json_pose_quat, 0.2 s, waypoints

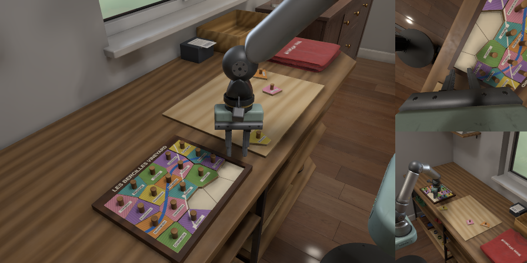R 458 226 70, -7 11 -99, 82 58 1, 29. Camera 175 722 555, 51 -62 -60, -79 -61 -4
{"arm": {"position": [0.458, 0.226, 0.070], "rotation": [0.054, -0.459, -0.886, -0.031], "gripper": 0.029}}

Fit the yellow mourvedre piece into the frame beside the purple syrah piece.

{"arm": {"position": [0.462, 0.165, 0.069], "rotation": [0.031, -0.510, -0.860, -0.018]}}
